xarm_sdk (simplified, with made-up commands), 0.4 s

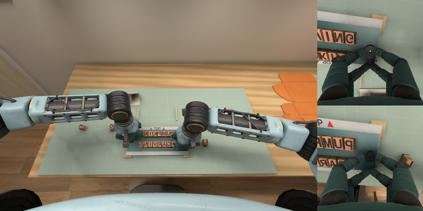R 318 -105 844, 0 0 -100, 12 -99 0, 19, tips 19 -18 131, 19 18 131, -19 6 127, -19 -7 127. L 354 116 845, 0 0 -100, -12 99 0, 19, tips 19 18 131, 19 -18 131, -19 -7 128, -19 6 128. Base. Head 0 57. Camera 123 0 1431, 54 0 -84, 0 -100 0
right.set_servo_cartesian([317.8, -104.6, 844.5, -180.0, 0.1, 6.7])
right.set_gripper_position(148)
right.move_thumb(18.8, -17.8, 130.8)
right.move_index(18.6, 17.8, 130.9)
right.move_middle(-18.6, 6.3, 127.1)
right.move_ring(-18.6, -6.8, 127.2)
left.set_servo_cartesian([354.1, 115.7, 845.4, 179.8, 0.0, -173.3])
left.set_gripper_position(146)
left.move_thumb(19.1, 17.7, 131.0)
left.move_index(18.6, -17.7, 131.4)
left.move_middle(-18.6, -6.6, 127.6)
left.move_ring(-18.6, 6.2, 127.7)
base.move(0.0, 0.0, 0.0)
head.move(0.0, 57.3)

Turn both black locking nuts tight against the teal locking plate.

right.set_servo_cartesian([325.2, -116.9, 845.6, -179.9, 0.1, 52.9])
right.set_gripper_position(214)
right.move_thumb(18.9, -21.7, 130.6)
right.move_index(18.6, 21.7, 130.6)
right.move_middle(-18.6, 10.1, 127.4)
right.move_ring(-18.6, -10.6, 127.4)
left.set_servo_cartesian([347.0, 128.1, 847.3, 179.8, 0.0, -126.9])
left.set_gripper_position(233)
left.move_thumb(19.0, 23.9, 131.3)
left.move_index(18.6, -23.4, 131.7)
left.move_middle(-18.6, -12.2, 127.9)
left.move_ring(-18.6, 11.9, 128.1)
